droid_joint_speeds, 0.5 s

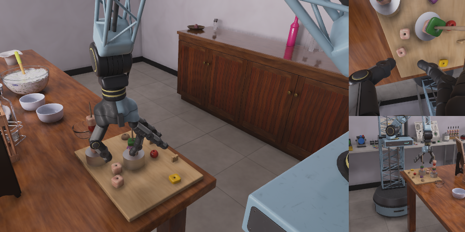R joints -57 41 -39 115 40 39 96, 588 258 131, -1 -1 -100, -24 -97 1, 49, tips 0 -38 176, 30 125 157, 0 35 178, -30 124 158. Torso joints 507. Camera 0 510 594, 70 -53 -48, -59 -81 2

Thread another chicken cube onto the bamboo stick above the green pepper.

[0.05, 0.08, 0.11, -0.02, 0.07, -0.08, -0.08, 0.68, 0.000, 0.000, 0.000, 0.000, 0.000, 0.000, 0.000, 0.000, 0.000, 0.000, 0.002, -0.002, 0.000]
